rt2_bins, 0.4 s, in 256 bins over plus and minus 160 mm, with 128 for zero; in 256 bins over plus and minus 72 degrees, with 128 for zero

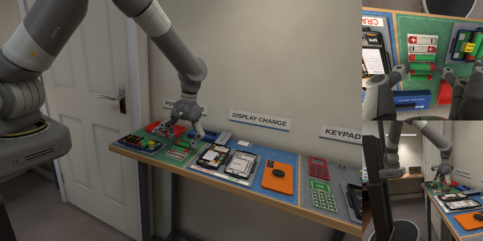R 501 -264 41, -2 10 -99, -16 98 11, 59, tips 0 -43 175, 30 122 159, 0 40 178, -30 107 171. Base. Camera -101 -705 406, 75 56 -35, 61 -79 2

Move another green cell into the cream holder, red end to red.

0 129 127 124 124 127 128 181 128 128 128 128 128 128 128 128 128 128 128 128 128 128 128
